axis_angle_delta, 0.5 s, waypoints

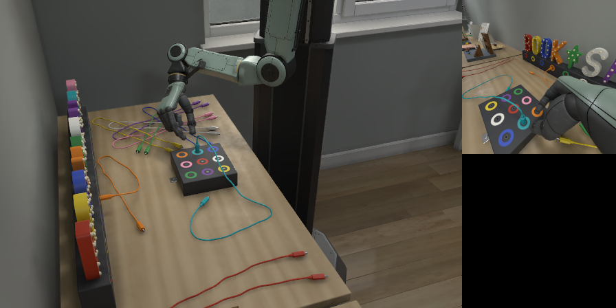R 172 -289 108, 21 48 -85, 90 -44 -3, 10, tips 19 36 148, 21 77 150, 8 53 87, -13 49 78. Base. Camera 1377 190 840, -81 -22 -53, -26 97 -1

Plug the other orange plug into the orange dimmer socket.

position: -0.1 -0.2 0.5; rotation: 0.96 -0.20 0.21 0.2; gripper: 1.6; thumb: 0.0 -0.6 0.2; index: -0.1 0.8 0.2; middle: -0.1 0.0 0.2; ring: 0.0 0.0 0.1
